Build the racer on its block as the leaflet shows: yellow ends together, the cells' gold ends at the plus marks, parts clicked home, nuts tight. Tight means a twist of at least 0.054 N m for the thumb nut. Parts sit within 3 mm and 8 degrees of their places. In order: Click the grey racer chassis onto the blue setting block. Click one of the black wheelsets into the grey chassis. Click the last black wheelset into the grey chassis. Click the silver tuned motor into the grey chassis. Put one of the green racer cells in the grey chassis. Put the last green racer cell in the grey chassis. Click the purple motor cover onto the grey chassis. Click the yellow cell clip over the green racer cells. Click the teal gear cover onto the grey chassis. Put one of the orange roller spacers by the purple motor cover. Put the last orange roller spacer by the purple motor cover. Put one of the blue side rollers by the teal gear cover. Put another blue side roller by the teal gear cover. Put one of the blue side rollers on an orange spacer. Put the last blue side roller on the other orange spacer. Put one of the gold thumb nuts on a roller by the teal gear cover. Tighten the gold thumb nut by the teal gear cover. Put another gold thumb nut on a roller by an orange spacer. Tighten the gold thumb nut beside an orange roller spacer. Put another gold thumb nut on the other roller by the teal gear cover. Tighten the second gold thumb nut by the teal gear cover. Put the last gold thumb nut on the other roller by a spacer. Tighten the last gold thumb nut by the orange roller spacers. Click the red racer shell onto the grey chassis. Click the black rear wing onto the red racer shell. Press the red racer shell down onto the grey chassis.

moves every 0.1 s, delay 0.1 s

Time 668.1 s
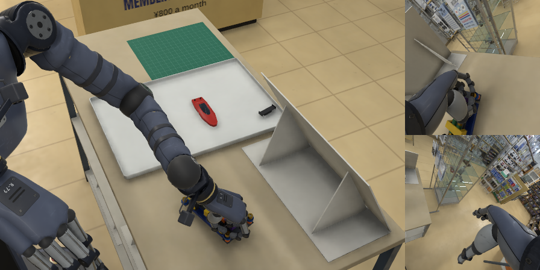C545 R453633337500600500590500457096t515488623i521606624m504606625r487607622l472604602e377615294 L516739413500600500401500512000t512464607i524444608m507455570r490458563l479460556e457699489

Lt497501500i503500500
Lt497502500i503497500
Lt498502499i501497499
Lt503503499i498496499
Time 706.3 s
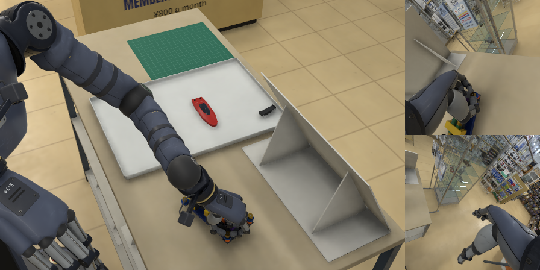C545 R453633337500600500590500457096t515488623i521606624m504606625r487607622l472604602e377615294 L516739413500600500401500512002t518466607i519444608m507455570r490458563l479460556e457699489

Lt498491496
Li503508496
Lt498490496i502509496
Li502509496
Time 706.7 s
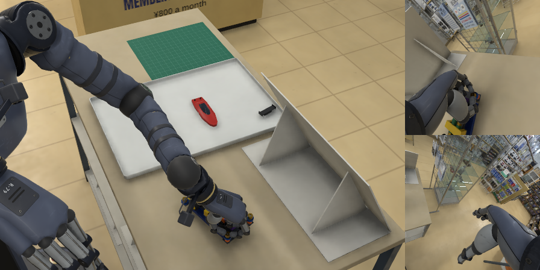C545 R453633337500600500590500457096t515488623i521606624m504606625r487607622l472604602e377615294 L516739413500600500401500512001t515465607i522443608m507455570r490458563l479460556e457699489

hold
Lt497498499i502502499
Lt497500499i502500499
Lt495501499i502497499
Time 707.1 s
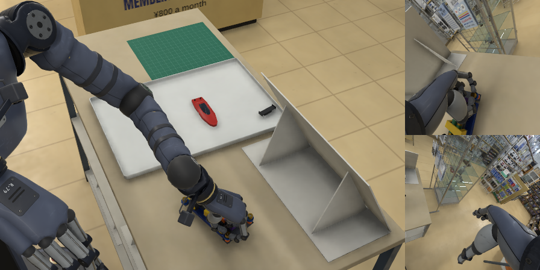C545 R453633337500600500590500457096t515488623i521606624m504606625r487607622l472604602e377615294 L516739413500600500401500512000t511465607i526445608m507455570r490458563l479460556e457699489

Lt498502500
Lt503503500i498496500
Lt508503500i493496500
Lt510502500i490497500
